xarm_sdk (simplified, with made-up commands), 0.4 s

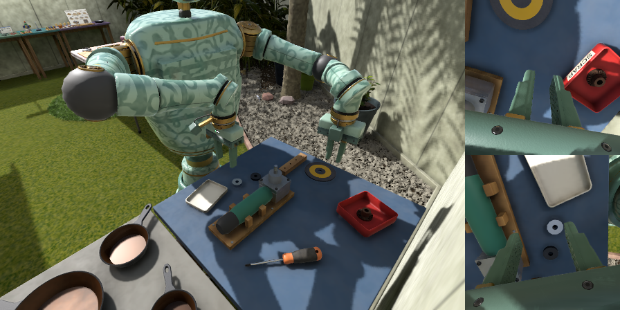R 338 -71 150, 0 -1 -100, -99 -11 0, 51. L 532 190 143, 1 -1 -100, 97 23 1, 20. Base. Camera 832 -389 585, -67 46 -58, 60 80 -5
right.set_servo_cartesian([337.9, -71.4, 150.2, 179.7, -0.5, -83.4])
right.set_gripper_position(397)
left.set_servo_cartesian([532.2, 190.1, 143.1, 179.7, 0.5, 103.1])
left.set_gripper_position(152)
base.move(0.0, 0.0, 0.0)

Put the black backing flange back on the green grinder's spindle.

right.set_servo_cartesian([333.4, 19.5, 92.6, 179.9, 0.0, -84.0])
left.set_servo_cartesian([493.6, 217.8, 110.7, 180.4, 0.5, 148.7])
base.move(-0.1, 0.1, 0.0)
